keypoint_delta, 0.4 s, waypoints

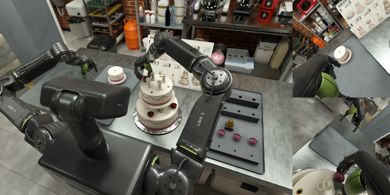R -48 561 709, 4 100 -2, -92 5 38, 24, tips 15 28 124, 23 66 125, 6 66 126, -10 43 56, -22 42 51. L -333 581 773, 0 100 -1, -38 -1 -92, 57, tips 15 2 124, 15 -96 126, 6 -44 74, -10 -40 66, -22 -39 59. Base. Camera 826, -5 70 71, 100 7 0

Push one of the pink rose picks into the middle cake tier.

R500509500485500506513499494t500511497i499494499m500494497r500499500l501500500 L500500500t501499500i500500500m500500500r500500500l500500500 B500500500
